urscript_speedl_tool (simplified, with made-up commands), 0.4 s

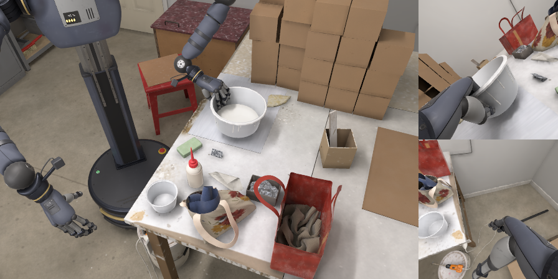R -423 885 560, 28 84 46, 44 31 -84, 96, tips 15 -12 123, 21 106 124, 4 106 125, -13 107 122, -28 104 102. L -10 928 1064, 34 92 -22, -78 40 48, 0, tips 15 -35 124, 21 -47 125, 4 -50 123, -12 -55 121, -28 -74 109. Camera 1023, -4 73 69, 100 5 0

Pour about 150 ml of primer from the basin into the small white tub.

right: speedl(in_tool([0.000, 0.000, 0.000, 0.00, 0.00, 0.00]), a=5)
right: rq_move(0)
right: set_thumb([0.000, 0.000, 0.000])
right: set_index([0.000, 0.000, 0.000])
right: set_middle([0.000, 0.000, 0.000])
right: set_ring([0.000, 0.000, 0.000])
right: set_little([0.000, 0.000, 0.000])
left: speedl(in_tool([0.024, 0.017, -0.011, 0.01, 0.02, 0.08]), a=5)
left: rq_move(255)
left: set_thumb([0.000, -0.003, 0.000])
left: set_index([0.000, 0.005, -0.002])
left: set_middle([0.001, -0.002, 0.002])
left: set_ring([-0.002, -0.003, 0.002])
left: set_little([0.000, 0.000, 0.000])
